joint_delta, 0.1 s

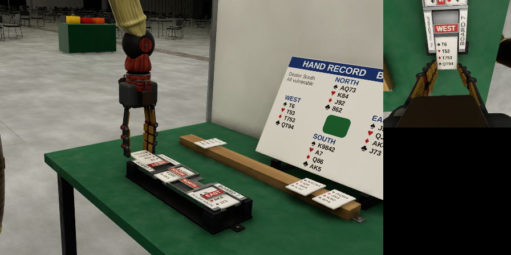R joints 6 26 41 93 0 21 85, 538 -54 921, 0 0 -100, -100 2 0, 56. Torso joints 388. Base. Camera -21 -907 1290, 63 72 -29, 76 -65 4

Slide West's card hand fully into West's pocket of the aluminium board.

R507501499498501502491494 B500500500
